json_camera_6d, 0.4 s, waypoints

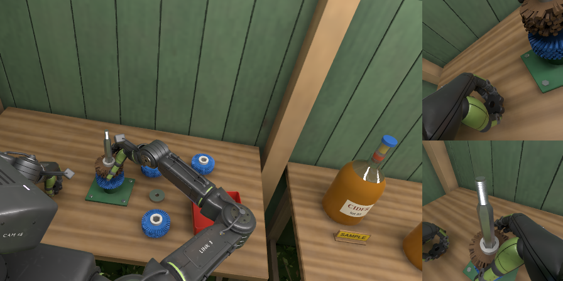R -327 74 1028, -73 58 37, -18 -68 71, 96, tips 15 -13 123, 21 106 124, 4 107 125, -13 107 122, -28 104 102. L -510 155 1031, -16 74 65, 10 67 -73, 24, tips 13 -27 124, 26 -66 126, 4 -66 125, -10 -43 56, -22 -42 51. Base. Camera 1674, 15 -74 -66
{"right": {"position": [-0.327, 0.074, 1.028], "rotation": [-0.663, -0.451, -0.597, -0.182, -0.677, 0.713], "gripper": 0.096, "thumb": [0.015, -0.013, 0.123], "index": [0.021, 0.106, 0.124], "middle": [0.004, 0.107, 0.125], "ring": [-0.013, 0.107, 0.122], "little": [-0.028, 0.104, 0.102]}, "left": {"position": [-0.510, 0.155, 1.031], "rotation": [0.983, 0.048, 0.179, 0.101, 0.671, -0.735], "gripper": 0.024, "thumb": [0.013, -0.027, 0.124], "index": [0.026, -0.066, 0.126], "middle": [0.004, -0.066, 0.125], "ring": [-0.010, -0.043, 0.056], "little": [-0.022, -0.042, 0.051]}, "base": [0.000, 0.000, 0.000]}

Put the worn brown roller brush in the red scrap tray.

{"right": {"position": [-0.330, 0.076, 1.029], "rotation": [-0.663, -0.451, -0.597, -0.182, -0.676, 0.714], "gripper": 0.096, "thumb": [0.015, -0.010, 0.124], "index": [0.021, 0.102, 0.125], "middle": [0.004, 0.103, 0.125], "ring": [-0.013, 0.104, 0.122], "little": [-0.028, 0.102, 0.103]}, "left": {"position": [-0.510, 0.155, 1.031], "rotation": [0.983, 0.049, 0.179, 0.101, 0.671, -0.735], "gripper": 0.009, "thumb": [0.015, -0.047, 0.118], "index": [0.022, -0.054, 0.123], "middle": [0.006, -0.052, 0.119], "ring": [-0.011, -0.043, 0.055], "little": [-0.021, -0.041, 0.051]}, "base": [0.000, 0.000, 0.000]}
